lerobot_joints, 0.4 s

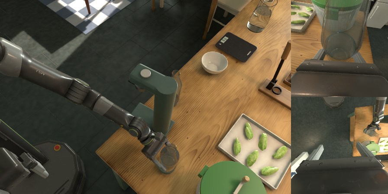R joints 122 -7 4 28 -116 33, 599 81 631, 0 0 -100, 0 100 0, 110. L joints 27 29 49 -137 25 -19, 706 480 95, 82 7 -57, 8 -100 0, 79. Torso joints 931. Camera 826 194 1097, -35 39 -85, 74 67 0
{"right_j1.pos": 122.0, "right_j2.pos": -6.8, "right_j3.pos": 3.8, "right_j4.pos": 27.6, "right_j5.pos": -116.2, "right_j6.pos": 32.7, "right_grip.pos": 100, "left_j1.pos": 26.7, "left_j2.pos": 28.8, "left_j3.pos": 48.7, "left_j4.pos": -136.7, "left_j5.pos": 25.0, "left_j6.pos": -18.9, "left_grip.pos": 72, "t1.pos": 931.1}

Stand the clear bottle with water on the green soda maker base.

{"right_j1.pos": 123.0, "right_j2.pos": -6.8, "right_j3.pos": 2.0, "right_j4.pos": 27.7, "right_j5.pos": -115.4, "right_j6.pos": 32.2, "right_grip.pos": 100, "left_j1.pos": 25.9, "left_j2.pos": 29.3, "left_j3.pos": 51.6, "left_j4.pos": -138.9, "left_j5.pos": 26.8, "left_j6.pos": -15.8, "left_grip.pos": 63, "t1.pos": 931.1}
